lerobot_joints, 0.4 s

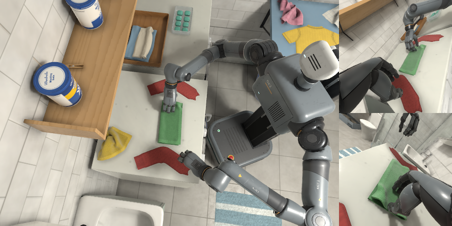R joints 10 44 -8 116 70 -78 -31, 520 -228 880, 2 3 -100, 49 87 4, 37, tips 17 20 124, 26 74 124, 6 74 125, -15 74 121. L joints 58 76 -57 122 93 -40 -8, 551 99 995, 10 -16 -98, -45 87 -19, 29, tips 17 -24 124, 26 -70 124, 6 -70 124, -15 -70 121. Torso joints 636. Base. Camera 692 213 2095, -11 -31 -94, -94 34 0
{"right_j1.pos": 10.3, "right_j2.pos": 44.2, "right_j3.pos": -7.9, "right_j4.pos": 115.9, "right_j5.pos": 69.8, "right_j6.pos": -78.2, "right_j7.pos": -30.8, "right_grip.pos": 38, "right_thumb_x.pos": 16.7, "right_thumb_y.pos": 20.5, "right_thumb_z.pos": 123.7, "right_index_x.pos": 26.0, "right_index_y.pos": 73.6, "right_index_z.pos": 124.5, "right_middle_x.pos": 5.6, "right_middle_y.pos": 73.5, "right_middle_z.pos": 124.5, "right_ring_x.pos": -15.0, "right_ring_y.pos": 73.7, "right_ring_z.pos": 121.1, "left_j1.pos": 57.8, "left_j2.pos": 76.2, "left_j3.pos": -56.9, "left_j4.pos": 121.6, "left_j5.pos": 93.1, "left_j6.pos": -40.1, "left_j7.pos": -7.6, "left_grip.pos": 31, "left_thumb_x.pos": 16.6, "left_thumb_y.pos": -24.0, "left_thumb_z.pos": 123.5, "left_index_x.pos": 25.6, "left_index_y.pos": -69.7, "left_index_z.pos": 124.4, "left_middle_x.pos": 5.6, "left_middle_y.pos": -69.9, "left_middle_z.pos": 124.4, "left_ring_x.pos": -14.6, "left_ring_y.pos": -69.9, "left_ring_z.pos": 121.2, "t1.pos": 635.8, "forward.pos": 0.0, "left.pos": 0.0, "turn_left.pos": 0.0}

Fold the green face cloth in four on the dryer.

{"right_j1.pos": 10.2, "right_j2.pos": 43.9, "right_j3.pos": -8.5, "right_j4.pos": 114.8, "right_j5.pos": 70.0, "right_j6.pos": -77.7, "right_j7.pos": -32.6, "right_grip.pos": 38, "right_thumb_x.pos": 16.8, "right_thumb_y.pos": 20.3, "right_thumb_z.pos": 123.7, "right_index_x.pos": 26.0, "right_index_y.pos": 73.1, "right_index_z.pos": 124.5, "right_middle_x.pos": 5.6, "right_middle_y.pos": 74.0, "right_middle_z.pos": 124.9, "right_ring_x.pos": -15.1, "right_ring_y.pos": 74.3, "right_ring_z.pos": 121.1, "left_j1.pos": 57.8, "left_j2.pos": 76.1, "left_j3.pos": -57.0, "left_j4.pos": 121.5, "left_j5.pos": 93.1, "left_j6.pos": -40.1, "left_j7.pos": -7.6, "left_grip.pos": 31, "left_thumb_x.pos": 16.7, "left_thumb_y.pos": -23.7, "left_thumb_z.pos": 123.5, "left_index_x.pos": 25.4, "left_index_y.pos": -69.4, "left_index_z.pos": 124.4, "left_middle_x.pos": 5.6, "left_middle_y.pos": -69.5, "left_middle_z.pos": 124.4, "left_ring_x.pos": -14.4, "left_ring_y.pos": -69.4, "left_ring_z.pos": 121.2, "t1.pos": 635.7, "forward.pos": 0.0, "left.pos": 0.0, "turn_left.pos": 0.0}
